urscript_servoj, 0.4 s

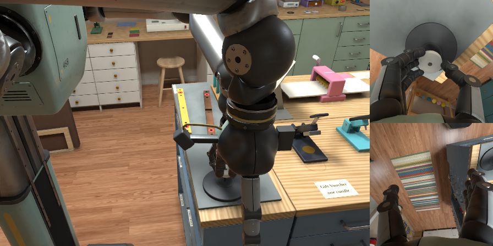R joints 146 53 -143 109 -76 26 44, 483 -382 1204, 0 -1 -100, 0 100 -1, 126, tips 0 -75 145, 23 74 147, 0 74 147, -23 74 147. L joints 91 0 -116 77 -66 6 -66, 526 -17 945, -1 3 -100, 60 -80 -3, 40, tips 0 27 144, 23 -20 145, 0 -31 147, -23 -21 145. Torso joints 869. Base. Camera 401 -687 1544, 0 84 -54, 100 -1 -2
servoj([2.5430, 0.9218, -2.5010, 1.9040, -1.3267, 0.4568, 0.7750]) # right
rq_move(0) # right
set_thumb([0.000, -0.075, 0.145]) # right
set_index([0.023, 0.074, 0.147]) # right
set_middle([0.000, 0.074, 0.147]) # right
set_ring([-0.023, 0.074, 0.147]) # right
servoj([1.5805, 0.0073, -2.0277, 1.3379, -1.1586, 0.1080, -1.1484]) # left
rq_move(174) # left
set_thumb([0.000, 0.027, 0.144]) # left
set_index([0.023, -0.020, 0.145]) # left
set_middle([0.000, -0.031, 0.147]) # left
set_ring([-0.023, -0.021, 0.145]) # left
set_torso([0.869])
set_base([0.000, 0.000, 0.0000])

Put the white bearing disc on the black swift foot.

servoj([1.5623, 0.0000, -2.0378, 1.3196, -1.1451, 0.0998, -1.1565]) # left
rq_move(205) # left
set_thumb([0.000, 0.006, 0.137]) # left
set_index([0.023, -0.013, 0.142]) # left
set_middle([0.000, -0.007, 0.140]) # left
set_ring([-0.023, -0.011, 0.142]) # left
set_base([0.000, 0.000, -0.0003])
